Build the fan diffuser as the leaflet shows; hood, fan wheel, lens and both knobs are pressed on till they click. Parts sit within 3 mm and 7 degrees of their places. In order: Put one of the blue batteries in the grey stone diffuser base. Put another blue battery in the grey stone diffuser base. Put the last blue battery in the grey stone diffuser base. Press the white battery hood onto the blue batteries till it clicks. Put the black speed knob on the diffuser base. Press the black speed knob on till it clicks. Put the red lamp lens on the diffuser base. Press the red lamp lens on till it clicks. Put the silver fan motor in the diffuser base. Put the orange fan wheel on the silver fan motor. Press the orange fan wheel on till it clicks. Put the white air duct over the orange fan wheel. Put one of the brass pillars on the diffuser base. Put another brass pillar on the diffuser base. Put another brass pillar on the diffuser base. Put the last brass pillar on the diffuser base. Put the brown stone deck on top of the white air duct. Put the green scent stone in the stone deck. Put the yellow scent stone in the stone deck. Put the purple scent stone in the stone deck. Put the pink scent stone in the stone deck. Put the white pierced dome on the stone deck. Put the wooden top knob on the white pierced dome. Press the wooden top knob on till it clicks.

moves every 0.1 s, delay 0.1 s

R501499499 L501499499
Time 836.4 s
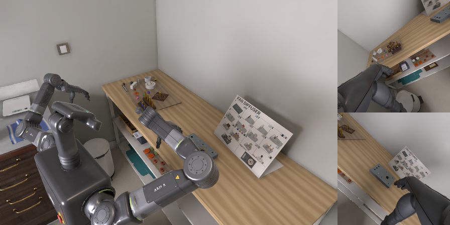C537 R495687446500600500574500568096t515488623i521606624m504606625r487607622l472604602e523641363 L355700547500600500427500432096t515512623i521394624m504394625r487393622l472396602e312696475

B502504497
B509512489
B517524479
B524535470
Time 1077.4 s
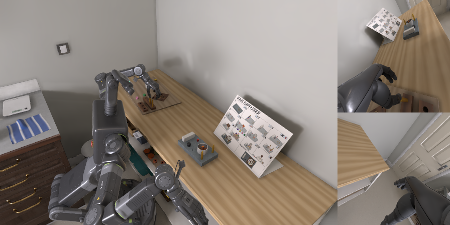C537 R518714367500600500587500451096t515488623i521606624m504606625r487607622l472604602e434708360 L466727607500600499407501536037t515480624i524427625m506427625r490460566l479461560e373704625

L480507536e482508492
L489512521500498501500
L496510508
hold
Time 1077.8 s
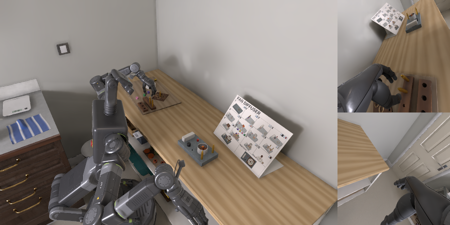C537 R518713367500600500587500451096t515488623i521606624m504606625r487607622l472604602e434708360 L458730620500600499406500533037t515480624i524427625m506427625r490460566l479461560e365707621

L502500500
hold
hold
hold
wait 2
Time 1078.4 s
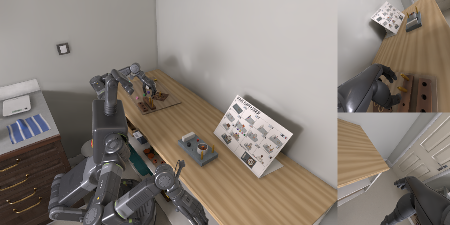C537 R518714367500600500587500451096t515488623i521606624m504606625r487607622l472604602e434708360 L458730621500600500406500533037t515480624i524427625m506427625r490460566l479461560e364707620

hold
hold
L502500500
L502501500
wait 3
L502512501t500496500i500504500m500505500
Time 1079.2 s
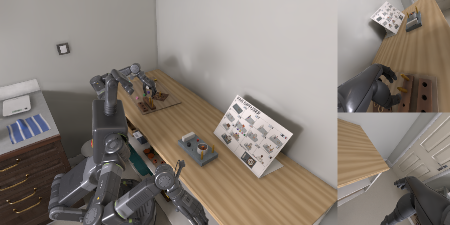C537 R518714367500600500587500451096t515488623i521606624m504606625r487607622l472604602e434708360 L458731620500600500406500533037t515480624i524427625m506427625r490460566l479461560e365707621

L502523501t500495500
L501525501i500504500m500505500
L500519501t500496500i500504500m500505500
L500510500t500496500i500504500m500505500
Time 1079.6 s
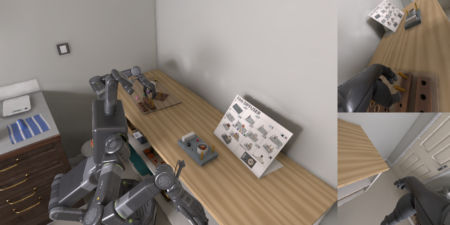C537 R518714367500600500587500451096t515488623i521606624m504606625r487607622l472604602e434708360 L459738621500600500406500533029t515475624i524431625m506432625r490460566l479461560e363707620

Lt500496500i500504500m500505500
Lt500496500i500504500m500505500
Lt500496500i500504500m500505500
Lt500496500i500504500m500505500
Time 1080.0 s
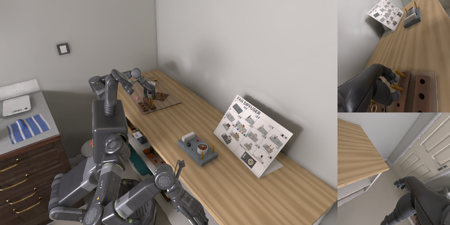C537 R518714367500600500587500451096t515488623i521606624m504606625r487607622l472604602e434708360 L458741621500600500406500533019t515471624i524436625m506438626r490460566l479461560e362707619

Lt500496500i500504500m500506500
Lt500496500i500505500m500506500
L501500501t500496500i500505500m500506500
Lt500501500i500505500m500500499
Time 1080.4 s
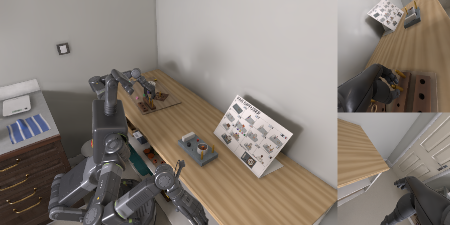C537 R518714367500600500587500451096t515488623i521606624m504606625r487607622l472604602e434708360 L458741621500600500406500533010t515467624i524441625m506444626r490460566l479461560e362707619

Lt500501500i500505500
L501499500i500505500
L501498500t500497500i500501500m500501500
L501495500t501492498i499501499m500504499r500500499l500500499
